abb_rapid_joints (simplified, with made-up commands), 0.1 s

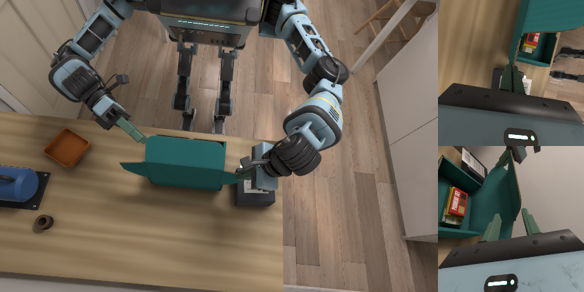R joints 85 40 -30 110 -101 50 -83, 612 -122 241, 56 80 -21, 34 1 94, 44. L joints 129 25 -77 53 -72 91 -57, 669 157 188, 1 -45 -89, -100 -2 0, 2. Torso joints 302. Base. Camera 894 61 888, -40 4 -92, -8 99 8
T_ROB_R: MoveAbsJ [84.7,39.6,-30.3,109.6,-101.0,50.2,-83.2], v10, fine, tool0;
T_ROB_R: g_MoveTo 44.5;
T_ROB_L: MoveAbsJ [129.4,25.0,-77.2,53.3,-71.5,91.2,-57.2], v10, fine, tool0;
T_ROB_L: g_MoveTo 1.9;
Set_torso [302.4];
Set_base [0.0,0.0,0.0];

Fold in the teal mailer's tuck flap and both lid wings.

T_ROB_R: MoveAbsJ [92.4,40.7,-32.4,102.8,-96.3,61.6,-77.0], v400, fine, tool0;
T_ROB_L: MoveAbsJ [129.4,24.9,-77.2,53.1,-71.4,91.4,-57.3], v10, fine, tool0;
T_ROB_L: g_MoveTo 0.4;
